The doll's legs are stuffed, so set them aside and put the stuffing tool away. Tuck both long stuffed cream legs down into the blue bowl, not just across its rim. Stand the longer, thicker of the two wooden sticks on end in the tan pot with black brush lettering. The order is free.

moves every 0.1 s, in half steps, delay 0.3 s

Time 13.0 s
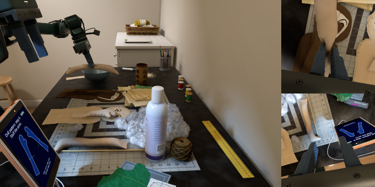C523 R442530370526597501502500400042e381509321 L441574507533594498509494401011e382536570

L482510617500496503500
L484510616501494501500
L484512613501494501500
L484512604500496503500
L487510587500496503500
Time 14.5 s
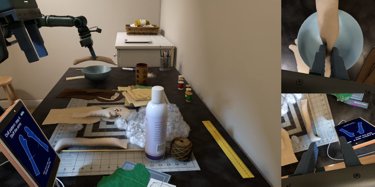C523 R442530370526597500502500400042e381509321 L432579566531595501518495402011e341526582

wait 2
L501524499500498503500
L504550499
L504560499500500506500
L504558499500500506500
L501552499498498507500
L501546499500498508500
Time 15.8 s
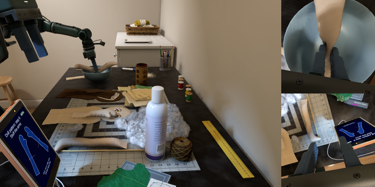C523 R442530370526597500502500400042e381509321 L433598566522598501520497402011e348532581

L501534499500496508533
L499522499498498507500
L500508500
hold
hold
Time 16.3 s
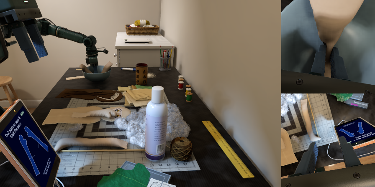C523 R442530370526597500502500400042e381509321 L433608566511599501523498403017e355535580

hold
hold
hold
L497480500
L497462500
L497454500
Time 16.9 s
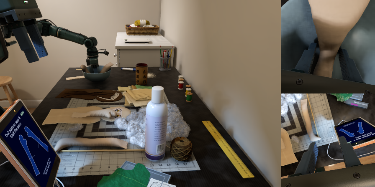C523 R442530370526597500502500400042e381509321 L433610566510600500523498403044e356536580

L497452500
L497436500
L500418497500500500497
L506406480501500499497
L511408456500502497500
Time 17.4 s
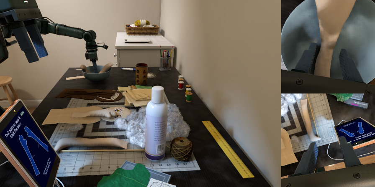C523 R442530370526597500502500400042e381509321 L432598566510600500523498403044e354533581

L517436423499506493500
L522472396499508490500
L522492382499508490500e550506488
L521496380499506487500
L521496380499506487500
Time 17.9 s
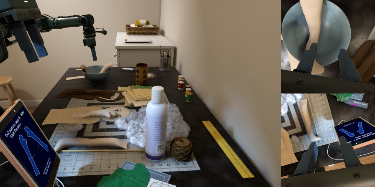C523 R442530370526597500502500400042e381509321 L435577553514599500520497402041e356531580

L521498380497508489500
L522498382497508489500
L521496380497508489500
L521496380499508487500
L521496380499508487500
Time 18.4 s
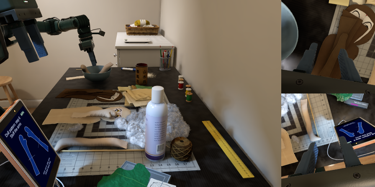C523 R442530370526597500502500400042e381509321 L441576520525597497513494401041e373534575

L521496380497508489500
L521496380497508489500
L521496380499508487500
L519496379499508487500
L519496379497508489500
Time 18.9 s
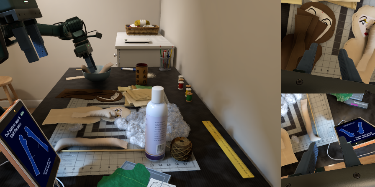C523 R442530370526597500502500400042e381509321 L446575487535594494504492400041e395538559

L519496382497506489500
L519498382497506489500
L519502379499508487500
L519510382499508490500
L519518382499508490500
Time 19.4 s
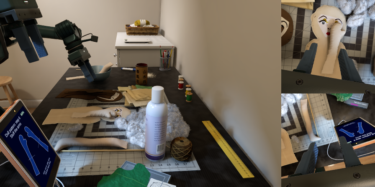C523 R442530370526597500502500400042e381509321 L452574454544589490497491400041e412539534

L519530387499506490500
L518538389499506490500
L518544394497506491500
L516546401499506493500
L513540421500504494500
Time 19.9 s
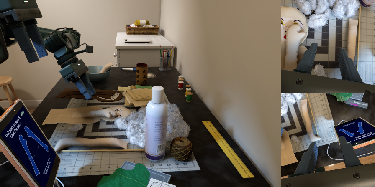C523 R442530370526597500502500400042e381509321 L457579421552585487490491401041e418540505

L510530441499504496500
L506516469
L504506493
hold
hold
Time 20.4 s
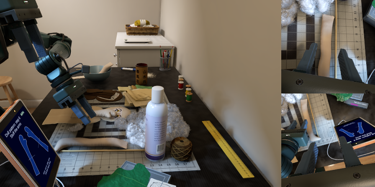C523 R442530370526597500502500400042e381509321 L460589399555582484485491402041e414543482

hold
hold
L500522497
L499544496
L499550496
L501546499
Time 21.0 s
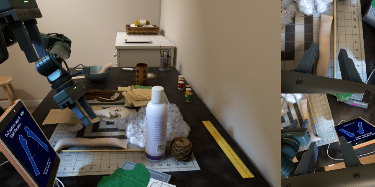C523 R442530370526597500502500400042e381509321 L461589399556582484485491402041e414544481

L501542499
L500538500
L499534499
L500534500
L500524500
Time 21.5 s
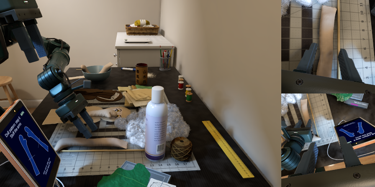C523 R442530370526597500502500400042e381509321 L461601398555582484485491402041e411549479

L500514500
L500506500
L500502500
L500500500500500500469
hold
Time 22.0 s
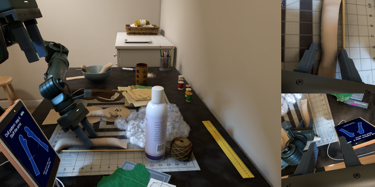C523 R442530370526597500502500400042e381509321 L461609398555582484485491402041e410553478

hold
hold
hold
L500500500500500500497
hold
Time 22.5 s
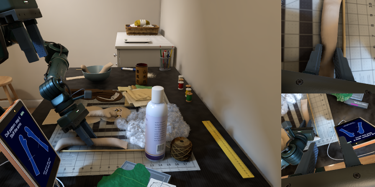C523 R442530370526597500502500400042e381509321 L461609398555582484485491402019e410553478

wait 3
L501474501
L500446503
L498430507
L498424513e518460519
L497412525e522452532
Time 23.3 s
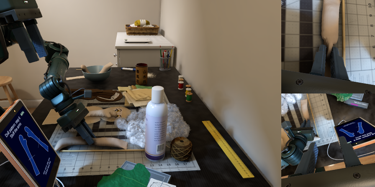C523 R442530370526597500502500400042e381509321 L461607398556582484485491402011e410552479

L494404539
L492414563500498500500
L489432583499496501500
L485456600500494503500
L484476610503494503500
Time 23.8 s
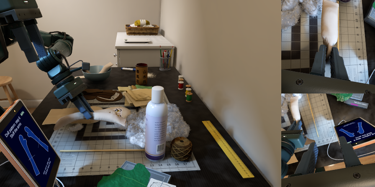C523 R442530370526597500502500400042e381509321 L460584404556581484485491402011e416541487

L484492616503494503500
L484500616500494503500
L484504616500494503500
L484504616501494504500
L482504617501494504500
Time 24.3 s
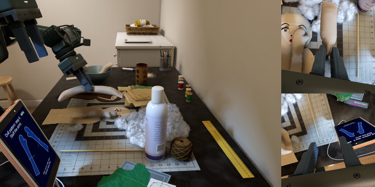C523 R442530370526597501502500400042e381509321 L455573431555582486489491401011e418538513

L481504616501494504500
L481504616501494504500
R500502503500500500488 L484504616501494504500
R497520523500500494500 L482504617501494504500
R494540545500498489500 L481504616501494504500
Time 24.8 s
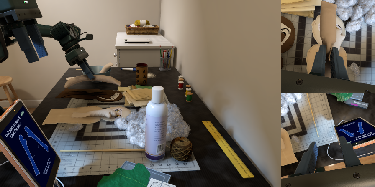C523 R442530370526597501502500400042e381509321 L450573463554584489495491401011e408539542

R489558561500498483500 L482502614500494503500
R486572566502498482500 L482502614500494503500
R486586558502498484500 L481502616501494504500
R488594542500498489500 L481504613503494503500
R488602525502498493500e499524496 L482502614503494503500
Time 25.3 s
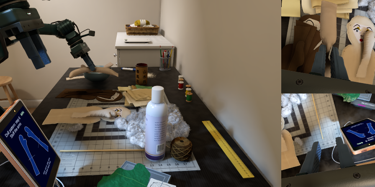C523 R441538378533594501502500400030e382510320 L445574494552585492500491400011e387537567

R488604514501498496500e496522496 L481502616501494504500
R489604505 L482504614500494503500
R490606501 L481504613500494503500
R490602498 L481504610501496504500
R490594498 L484504602500496503500
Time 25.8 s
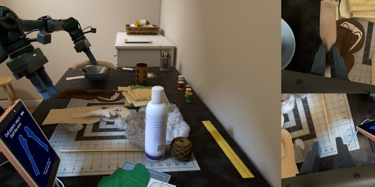C523 R437564388543590502504500400030e383516320 L440574526549587496506492401011e358531580

R493576498 L487504582501496501500
R494556500 L489502561501496501500
R497530500 L495500532
L498500510
hold
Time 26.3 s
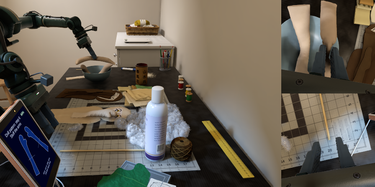C523 R435590388543590501504500400030e384525320 L435575554548588498511492401011e339526582

hold
hold
hold
hold
hold
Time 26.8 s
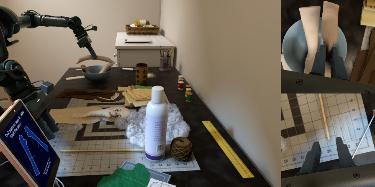C523 R434594388543590501504500400030e385526320 L434575558548588499512493401011e337525582

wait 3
R511518500 L500528500500500503500
R521538502 L501554499500500506500
R525546503e528506515 L501566499500498506500
R525542503 L500564497500498506500
R524540502 L499560499501498510500
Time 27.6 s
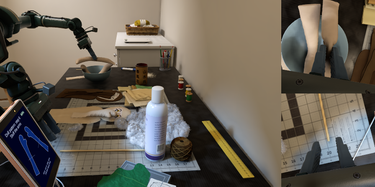C523 R436597388543590501503500400030e385526321 L434579558546589499512493401011e337525582

R521540502 L500556500500498514500
R516528502 L501548499500496517500
R510516502 L500544500500496520500
R506510500 L500542500498494521500
R506508500 L499542499500494523500e544514494
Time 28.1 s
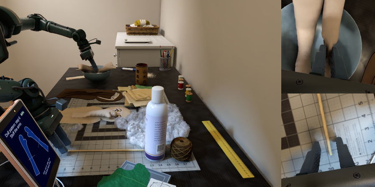C523 R443608389542591501503500400030e392529325 L435596558537593500515494401011e343529582

R503506500 L499542499500496523500
L503536500500496520527
L501524499501496513500
L500508500
L500502500500500500500
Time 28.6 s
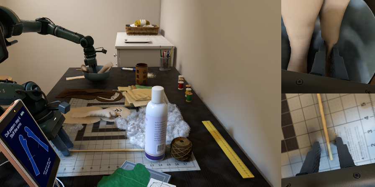C523 R444610389543590501504500400030e394530326 L434608557518598500520496402011e355534580

hold
hold
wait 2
R501504499 L497480500
R501502499500500500470 L494458500
L493448498
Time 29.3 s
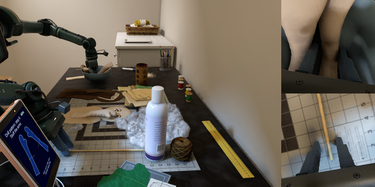C523 R444610389543590502504500400030e394530325 L434609557514599501521498402038e358535580

R500496500 L493450501500500500490
R496474499 L498456510
R494446500 L503468517
R494434503 L505490520
R494432508499498501500e493472496 L507514519e503500500
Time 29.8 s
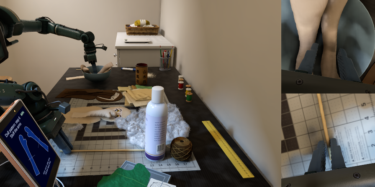C523 R444610389543590502504500400007e394530325 L433599558514599501521498402036e355533580

R501426530499494501500e513466507 L504528510e504506499
R508420551500490500500e529468519 L503530503
R511420572500482500500e546462533 L500532500
R513428585500476500500 L500532500
R510448588500468500500 L500532500
